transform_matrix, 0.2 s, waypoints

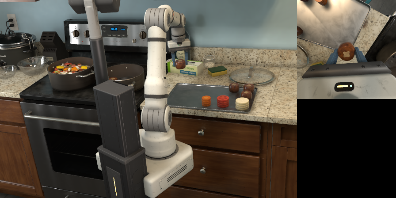R 498 234 168, -1 -1 -100, -75 66 0, 52. Base. Camera -996 -1084 923, 62 66 -43, 69 -71 -10
matrix: -0.658 -0.753 -0.010 0.498 -0.753 0.658 -0.009 0.234 0.014 0.001 -1.000 0.168; gripper: 0.052
base: 0.000 0.000 0.000

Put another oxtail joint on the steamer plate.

matrix: -0.695 -0.718 -0.012 0.484 -0.718 0.696 -0.005 0.288 0.012 0.005 -1.000 0.168; gripper: 0.049
